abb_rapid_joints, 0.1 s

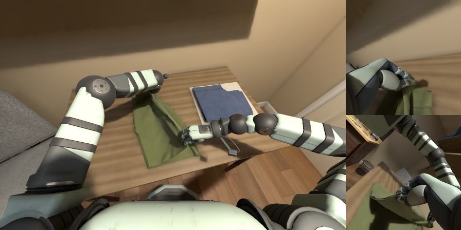R joints 93 66 74 133 18 -20 -109, 327 -51 925, -3 49 -87, -4 87 49, 0, tips 10 32 104, 18 41 105, 2 41 106, -11 38 102. L joints 103 2 49 61 60 22 34, 699 137 874, 44 -13 -89, -57 -80 -17, 0, tips 8 -33 104, 18 -40 105, 3 -44 107, -10 -37 101. Torso joints 681. Base. Head 0 55. Camera 127 -1 1403, 57 0 -82, 0 -100 0
T_ROB_R: MoveAbsJ [93.2,65.7,73.6,133.2,18.3,-20.0,-109.1], vmax, fine, tool0;
T_ROB_R: g_MoveTo 0.0;
T_ROB_R: Set_thumb [10.4,31.7,104.5];
T_ROB_R: Set_index [17.8,40.7,105.0];
T_ROB_R: Set_middle [2.3,40.7,106.4];
T_ROB_R: Set_ring [-10.7,37.9,101.9];
T_ROB_L: MoveAbsJ [102.7,1.8,48.6,60.8,60.0,22.2,34.1], vmax, fine, tool0;
T_ROB_L: g_MoveTo 0.0;
T_ROB_L: Set_thumb [8.5,-33.2,104.4];
T_ROB_L: Set_index [18.2,-40.1,104.8];
T_ROB_L: Set_middle [3.0,-44.1,107.3];
T_ROB_L: Set_ring [-10.2,-36.8,101.3];
Set_torso [680.6];
Set_base [0.0,0.0,0.0];
Set_head [0.1,55.0];

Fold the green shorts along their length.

T_ROB_R: MoveAbsJ [92.4,65.9,71.6,130.2,19.5,-23.7,-113.7], vmax, fine, tool0;
T_ROB_R: Set_thumb [16.8,64.1,87.2];
T_ROB_R: Set_index [14.9,22.4,95.6];
T_ROB_R: Set_middle [4.9,28.2,99.4];
T_ROB_R: Set_ring [-10.6,38.1,101.8];
T_ROB_L: MoveAbsJ [100.2,-3.3,46.9,53.7,63.1,20.7,32.1], vmax, fine, tool0;
T_ROB_L: Set_thumb [17.4,-65.6,86.9];
T_ROB_L: Set_index [15.2,-20.5,94.6];
T_ROB_L: Set_middle [4.4,-30.5,99.5];
T_ROB_L: Set_ring [-10.4,-38.7,102.5];
Set_base [0.0,0.2,0.0];
